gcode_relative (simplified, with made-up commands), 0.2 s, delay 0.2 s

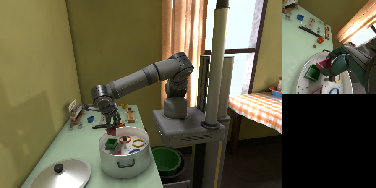R 408 147 155, 10 -5 -99, -47 -88 0, 35, tips 13 16 104, 18 63 105, 3 63 105. Base. Camera 356 777 493, -13 -95 -29, -99 14 -4

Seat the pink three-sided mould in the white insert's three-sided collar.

G91 G1 X-2.0 Y14.5 Z-15.2 A0.2 B0.1 C-1.7 S20.2
